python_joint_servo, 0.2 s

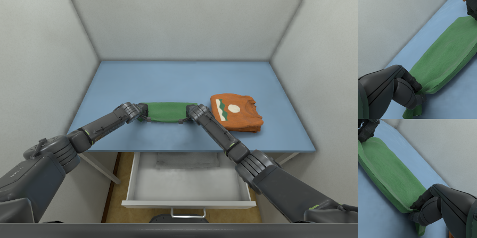R joints 34 5 -42 57 5 -43 31, 622 -54 817, 9 1 -100, 98 18 9, 2, tips 13 25 105, 20 38 104, 4 41 105, -10 39 103, -23 40 92. L joints 45 27 -70 60 28 -32 41, 631 176 816, 8 -1 -100, -98 17 -8, 1, tips 14 -23 104, 18 -36 103, 4 -37 105, -11 -38 102, -24 -40 92. Torso joints 838. Base. Head 0 54. Camera 127 1 1498, 58 0 -82, 0 -100 0
right.servo_j([0.591, 0.092, -0.728, 0.989, 0.086, -0.747, 0.535])
right.gripper.move(0.002)
right.move_thumb(0.013, 0.025, 0.105)
right.move_index(0.020, 0.038, 0.104)
right.move_middle(0.004, 0.041, 0.105)
right.move_ring(-0.010, 0.039, 0.103)
right.move_little(-0.023, 0.040, 0.092)
left.servo_j([0.794, 0.470, -1.216, 1.039, 0.493, -0.566, 0.715])
left.gripper.move(0.001)
left.move_thumb(0.014, -0.023, 0.104)
left.move_index(0.018, -0.036, 0.103)
left.move_middle(0.004, -0.037, 0.105)
left.move_ring(-0.011, -0.038, 0.102)
left.move_little(-0.024, -0.040, 0.092)
torso.move(0.838)
base.move(0.000, 0.000, 0.000)
head.move(0.000, 0.951)

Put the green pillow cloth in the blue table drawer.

right.servo_j([0.573, 0.120, -0.719, 1.084, 0.073, -0.781, 0.544])
right.gripper.move(0.000)
right.move_thumb(0.014, 0.045, 0.098)
right.move_index(0.016, 0.030, 0.100)
right.move_middle(0.004, 0.037, 0.103)
left.servo_j([0.786, 0.511, -1.189, 1.133, 0.438, -0.601, 0.756])
left.gripper.move(0.000)
left.move_thumb(0.015, -0.039, 0.099)
left.move_index(0.016, -0.030, 0.100)
left.move_middle(0.004, -0.034, 0.103)
left.move_ring(-0.011, -0.039, 0.102)
left.move_little(-0.023, -0.040, 0.092)
